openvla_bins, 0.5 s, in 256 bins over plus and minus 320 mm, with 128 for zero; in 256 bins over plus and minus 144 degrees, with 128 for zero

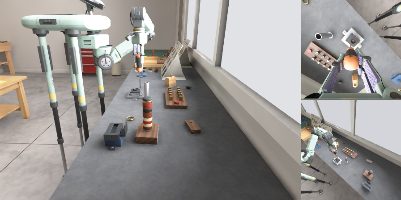R -62 -232 1155, 0 93 36, -62 -28 73, 31. Base. Camera 417, 0 -93 -36

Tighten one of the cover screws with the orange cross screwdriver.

128 129 128 128 127 128 46 128 128 128
